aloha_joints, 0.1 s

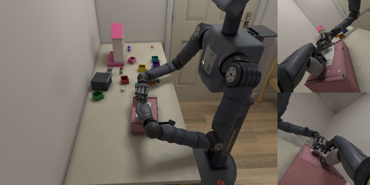R joints 16 29 -33 95 126 -52 -91, 445 1 93, 10 84 -53, 6 53 85, 11, tips 17 32 124, 20 58 125, 4 59 125, -13 58 122, -28 61 110. L joints 10 13 0 102 84 -86 -66, 455 88 78, 9 -59 -80, -11 80 -59, 0, tips 21 -44 80, 17 -48 125, 6 -44 74, -10 -40 67, -22 -38 60. Torso joints 709. Base. Camera 541 875 849, -6 -79 -62, -100 9 -2
[0.177, 0.220, 0.000, 1.777, 1.465, -1.505, -1.155, 0.00, 0.021, -0.044, 0.080, 0.017, -0.048, 0.125, 0.006, -0.044, 0.074, -0.010, -0.040, 0.067, -0.022, -0.038, 0.060, 0.272, 0.498, -0.580, 1.660, 2.205, -0.904, -1.581, 0.12, 0.017, 0.032, 0.124, 0.020, 0.058, 0.125, 0.004, 0.059, 0.125, -0.013, 0.058, 0.122, -0.028, 0.061, 0.110, 0.709, 0.000, 0.000, 0.000]

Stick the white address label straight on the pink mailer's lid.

[0.175, 0.220, -0.003, 1.767, 1.456, -1.505, -1.162, 0.00, 0.021, -0.044, 0.080, 0.018, -0.042, 0.122, 0.006, -0.043, 0.074, -0.010, -0.041, 0.067, -0.022, -0.039, 0.060, 0.274, 0.498, -0.580, 1.656, 2.206, -0.906, -1.580, 0.23, 0.014, 0.024, 0.125, 0.020, 0.061, 0.125, 0.004, 0.062, 0.125, -0.013, 0.062, 0.122, -0.028, 0.064, 0.110, 0.709, 0.000, 0.000, 0.000]
